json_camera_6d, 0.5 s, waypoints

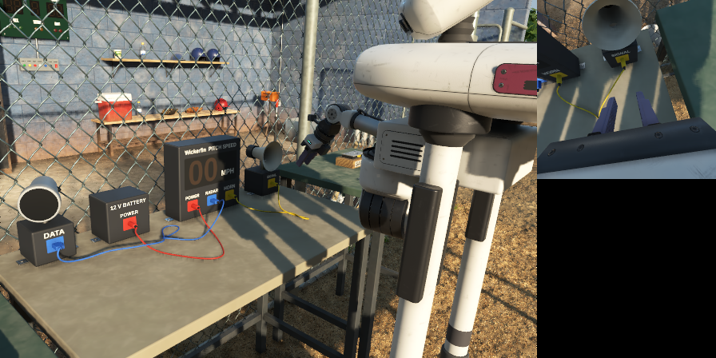R 124 -61 1467, -45 66 60, 68 -18 71, 35. Base. Camera 500, 4 -96 -28
{"arm": {"position": [0.124, -0.061, 1.467], "rotation": [-0.579, -0.729, 0.365, 0.677, -0.182, 0.713], "gripper": 0.035}, "base": [0.000, 0.000, 0.000]}

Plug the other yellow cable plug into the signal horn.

{"arm": {"position": [0.136, -0.068, 1.455], "rotation": [-0.580, -0.732, 0.358, 0.672, -0.181, 0.718], "gripper": 0.035}, "base": [0.000, 0.000, 0.000]}
